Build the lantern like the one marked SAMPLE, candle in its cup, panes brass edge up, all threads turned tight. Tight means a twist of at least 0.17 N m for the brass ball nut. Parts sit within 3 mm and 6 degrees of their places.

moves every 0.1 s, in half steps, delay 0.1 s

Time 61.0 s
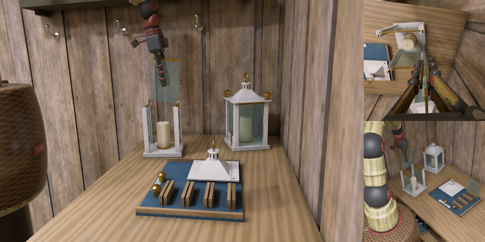C513 R480525532517599502506497600003e404388485

R488482498503498483500
R490484497501500489500
R493490496500500496500
R497494498499500497500
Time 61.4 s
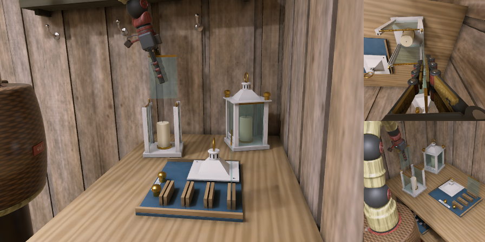C513 R478522532527596503505495600003e398384484

hold
R498496499
hold
R496498495
R496502495497502498500
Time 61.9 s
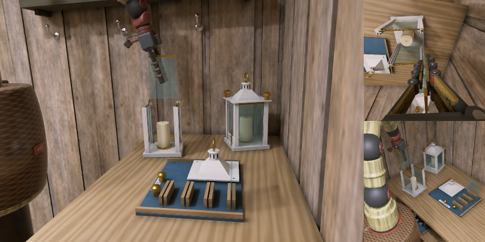C513 R478522532527596503505496600003e397384484

R496504495
R497504498497502498500
R497504498
R497506498
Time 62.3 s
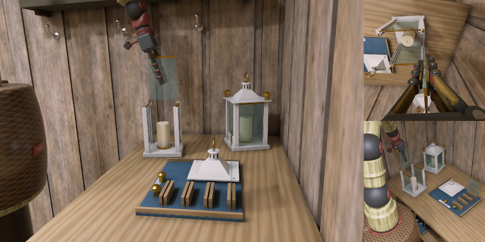C513 R478523531528596501506498600003e397384485

R497506498
R497506496
R497504496
R497504496
